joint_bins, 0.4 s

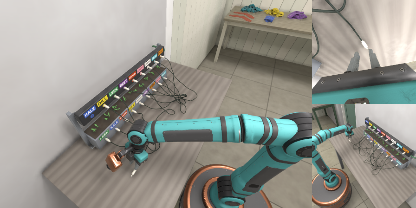R joints -39 -8 114 14 65 -59, 451 375 72, -1 28 -96, -100 -5 0, 28. Camera 128 497 833, 53 -45 -72, -66 -75 -2

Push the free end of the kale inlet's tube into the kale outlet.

128 128 130 129 127 125 65
